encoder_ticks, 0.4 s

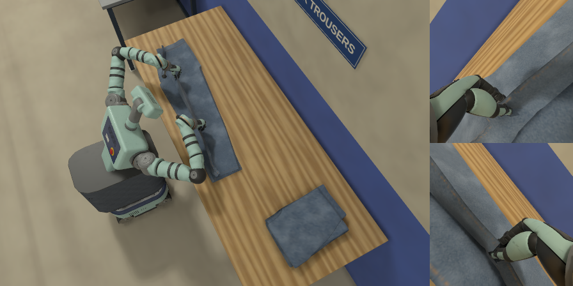R joints 123 78 -57 130 118 -112 113, 542 -141 51, -1 0 -100, 100 9 0, 0, tips 12 32 106, 18 40 105, 3 39 106. L joints -37 121 94 116 117 -94 84, 562 265 58, -5 0 -100, -100 -1 5, 0, tips 13 -32 106, 18 -45 106, 4 -43 106. Torso joints 7. Base. Camera 260 -1025 1710, 17 41 -90, 90 -43 -3
3444,2930,1396,3527,3387,768,3328,0,12,32,106,18,40,105,3,39,106,1623,3425,3113,3368,3376,975,3001,0,13,-32,106,18,-45,106,4,-43,106,7,0,0,2048

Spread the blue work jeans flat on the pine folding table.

3420,2906,1400,3463,3349,781,3272,0,17,69,85,14,17,91,5,26,98,1622,3425,3113,3367,3375,976,3000,0,17,-70,85,15,-20,94,4,-31,99,7,-26,0,2048
